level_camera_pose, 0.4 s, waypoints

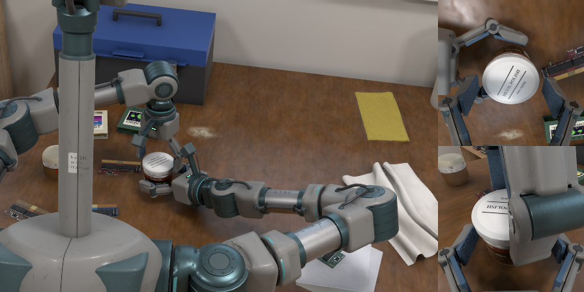R -66 1104 1284, -71 30 64, 67 0 75, 89. L -64 1062 1285, 0 100 0, -89 0 46, 85. Camera 1878, 4 62 79, 100 -7 0
R483776571429530564567500575089 L484766571500600500411500546085

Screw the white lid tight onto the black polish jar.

R492772564428530563566500575094 L483757571500600500412500548085
